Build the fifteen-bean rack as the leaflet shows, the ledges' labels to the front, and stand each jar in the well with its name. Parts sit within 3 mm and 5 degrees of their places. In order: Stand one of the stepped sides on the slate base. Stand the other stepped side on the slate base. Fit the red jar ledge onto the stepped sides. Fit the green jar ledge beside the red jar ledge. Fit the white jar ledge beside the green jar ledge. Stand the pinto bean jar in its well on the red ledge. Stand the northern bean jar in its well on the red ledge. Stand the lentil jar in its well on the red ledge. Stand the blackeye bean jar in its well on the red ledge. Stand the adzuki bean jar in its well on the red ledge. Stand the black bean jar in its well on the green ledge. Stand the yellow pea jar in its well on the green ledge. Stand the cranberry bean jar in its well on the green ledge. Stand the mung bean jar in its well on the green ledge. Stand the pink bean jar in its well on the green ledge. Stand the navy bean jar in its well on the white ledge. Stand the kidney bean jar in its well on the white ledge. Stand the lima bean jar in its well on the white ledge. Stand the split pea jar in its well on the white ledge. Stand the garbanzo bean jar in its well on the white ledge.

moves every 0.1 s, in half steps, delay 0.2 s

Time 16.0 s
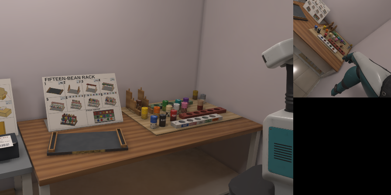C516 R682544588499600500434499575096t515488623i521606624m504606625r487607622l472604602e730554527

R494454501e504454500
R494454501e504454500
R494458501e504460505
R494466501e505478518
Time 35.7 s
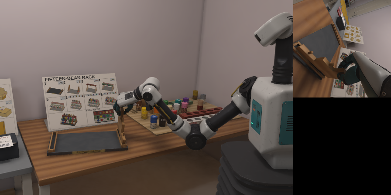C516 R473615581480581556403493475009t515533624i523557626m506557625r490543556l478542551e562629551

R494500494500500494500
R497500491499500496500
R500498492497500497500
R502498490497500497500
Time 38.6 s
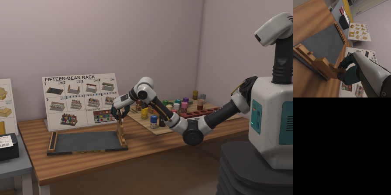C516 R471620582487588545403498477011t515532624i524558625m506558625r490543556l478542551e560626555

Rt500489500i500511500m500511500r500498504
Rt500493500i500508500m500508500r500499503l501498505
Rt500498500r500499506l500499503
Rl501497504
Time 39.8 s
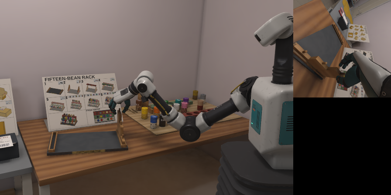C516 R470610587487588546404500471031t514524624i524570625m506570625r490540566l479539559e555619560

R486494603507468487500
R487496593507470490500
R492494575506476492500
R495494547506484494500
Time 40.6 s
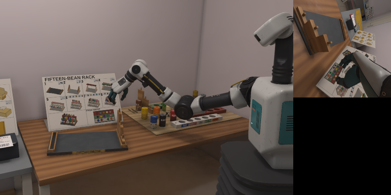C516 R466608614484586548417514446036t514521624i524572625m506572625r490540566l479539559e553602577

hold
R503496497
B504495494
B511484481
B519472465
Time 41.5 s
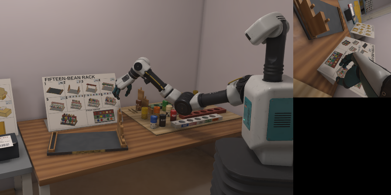C516 R472608645489586550411514456036t514521624i524572625m506572625r490540566l479539559e555602602

B512482478
hold
hold
hold
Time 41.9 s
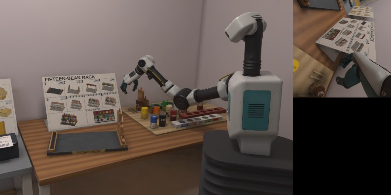C516 R479609671494587550407514465036t514521624i524572625m506572625r490540566l479539559e557603615

hold
hold
hold
hold
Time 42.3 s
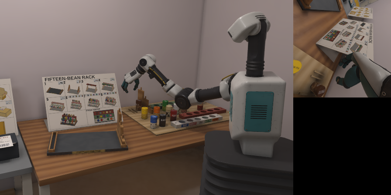C516 R479608669494586550408514465036t514521624i524572625m506572625r490540566l479539559e557602615

hold
hold
hold
hold
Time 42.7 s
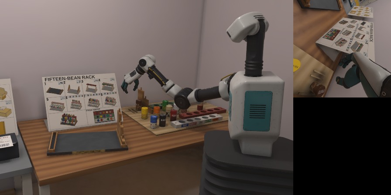C516 R479608669494586550407514465036t514521624i524572625m506572625r490540566l479539559e557602615

R515498520499496502500
R532498546498494506500
R551500575496490509500
R558502592497486512500
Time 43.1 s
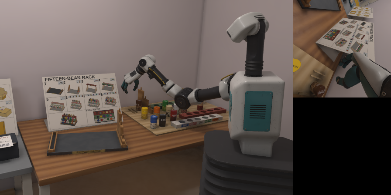C516 R481609672493586550408513463036t514521624i524572625m506572625r490540566l479539559e560601619

R565502604497484512500
R563504600497484512500
R552500581495488511500
R540500556497492508500
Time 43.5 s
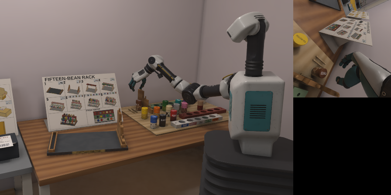C516 R492610692482587546411505454036t514521624i524572625m506572625r490540566l479539559e571594630

R523498527499496504500
hold
hold
hold
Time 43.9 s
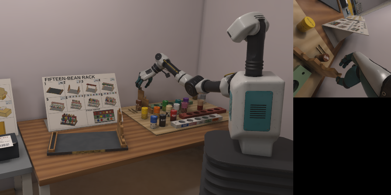C516 R498611702475587543414500450036t514521624i524572625m506572625r490540566l479539559e572588632

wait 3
R503496495
hold
hold
R505512496
R503528495
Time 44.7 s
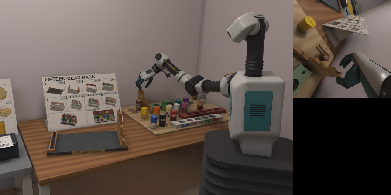C516 R498611702475587543414500450036t514521624i524572625m506572625r490540566l479539559e573588632

R503540495
R502540494t501506500i500495500m500495500
R503532495
R503520495i500495500m500495500
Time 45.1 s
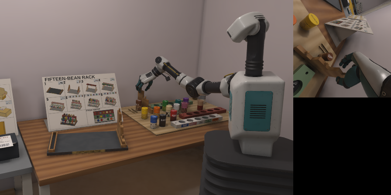C516 R498619702475587543413500450034t515522624i524571625m506571625r490540566l479539559e575592632

R503508495t500504500i500495500m500495500
Rt500504500i500495500m500495500
Rt500504500i500495500m500495500
Rt500504500i500495500m500495500
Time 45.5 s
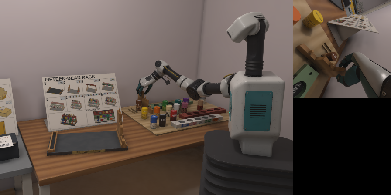C516 R498622702475587543414500450020t515529624i524564625m506564625r490540566l479539559e575593632

Rt500504500i500495500m500495500
Rt500504500i500494500m500495500
Rt499500500i500494500m500494500
Rt500505499i499498499m500498499
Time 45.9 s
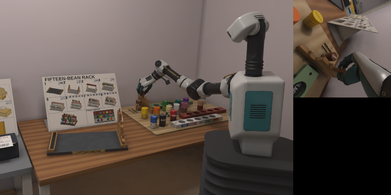C516 R498622702475587543414500450012t515532625i524559626m506559626r490540566l479539559e575593632

Rt501514495i499495497m500496497r500500497l500501498
Rt502523491i498493496m499493495l501500497
Ri498491496m499491495r500500497l501501497
R503484495i498489496m499490495r500500497l501501497
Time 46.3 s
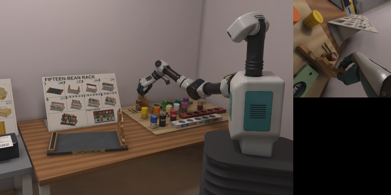C516 R498622702475587543414500450009t515534624i524558625m506558625r490540564l479539557e575593632

R503462495t502519493r500500497
R503432495r500500497l500500498
R503406492r500500497l500500498
R491396477500506500500
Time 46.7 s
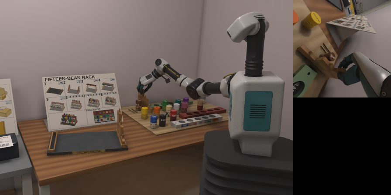C516 R498616702475587543414500450009t515534624i524558625m506558625r490540561l479540554e574591632

R476402453500516500500t502520493r500501497l500501498
R460422427500526500500
R449442410500534500500
R442458400500538500500r499501499l500501499
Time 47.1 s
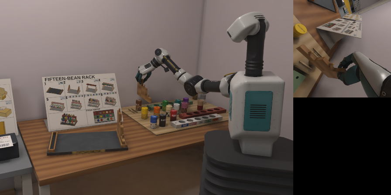C516 R494598694479587546409500458009t515534624i524558625m506558625r491541557l479541552e570590630

R440464399500538500500
R440464399500538500500
R442462400500538500500r500502499
R442460400500538500500
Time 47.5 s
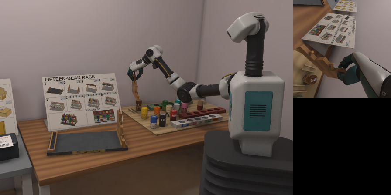C516 R482590675492587549401500484009t515534624i524558625m506558625r490541557l478542551e557596618

R442462400501538498500
R448466412501534498500
R461472433503526499500
R477480458502518501500
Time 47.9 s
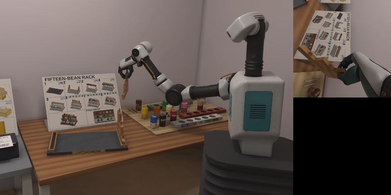C516 R470584655505587549400500510009t515534624i524558625m506558625r490543556l478542551e540593598

hold
R501494496
hold
hold
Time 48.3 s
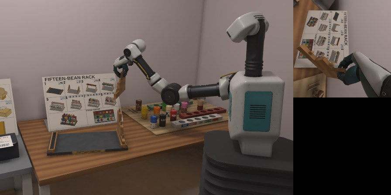C516 R468582650509586549402500518009t515534624i524558625m506558625r490543556l478542551e537590593

hold
hold
hold
R501496498
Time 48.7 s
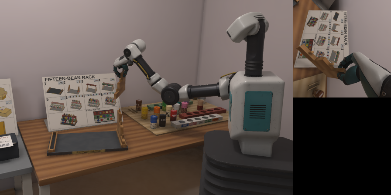C516 R467582650509586550402500518009t515534624i524558625m506558625r490543556l478542551e537590593

hold
hold
hold
B502501504
B508504515
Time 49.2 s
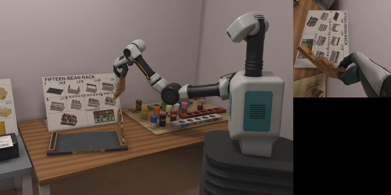C516 R467582651509586550402500518009t515534624i524558625m506558625r490543556l478542551e537590593

B516509531
B524515546
B530519557
B534521564
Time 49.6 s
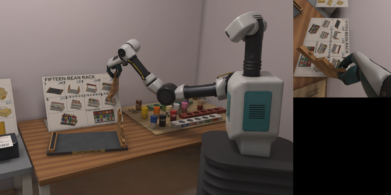C516 R450582636504587550400499509009t515534624i524558625m506558625r490543556l478542551e523590583

B535523568
B534522567
R510492499500500500500 B532520562
B527517552
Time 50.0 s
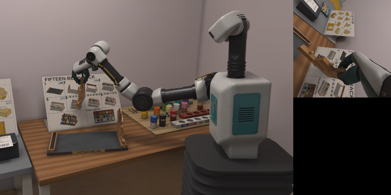C516 R411582593495586550401500489009t515534624i524558625m506558625r490543556l478542551e495590558

B520513540
B512507524
hold
hold
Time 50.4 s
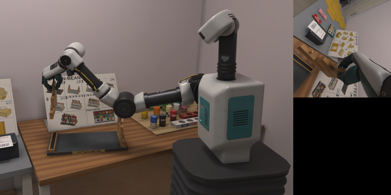C516 R393582564489586549403501477009t515534624i524558625m506558625r490543556l478542551e481590540

hold
hold
hold
hold
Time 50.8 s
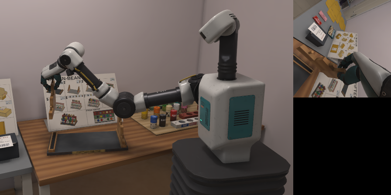C516 R394582565488587549403500477009t515534624i524558625m506558625r490543556l478542551e481590540

hold
hold
hold
hold
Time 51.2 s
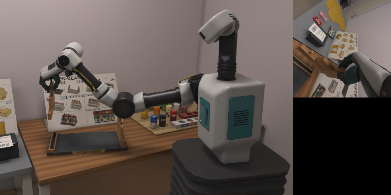C516 R394582564488586549403500477009t515534624i524558625m506558625r490543556l478542551e481590539

hold
R503518498
R502546499497500499500
R502578499496500498500
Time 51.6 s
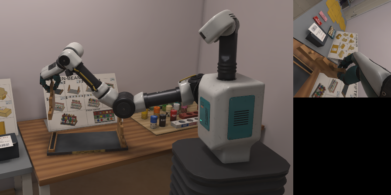C516 R394583564488586549403500477009t515534624i524558625m506558625r490543556l478542551e481591540

R500594500496498500500
R505598497500498504500
R508586495506498510500
R512554490510498512500i497488496m500491497
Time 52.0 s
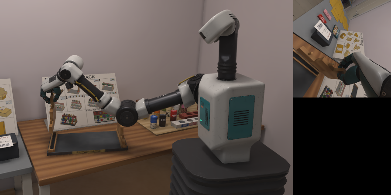C516 R394602564488587547403499476009t515534624i524558625m506558625r490543556l478542551e486604542

R512528490513500513500
R509512492511500510500
R507510496506500506500
hold
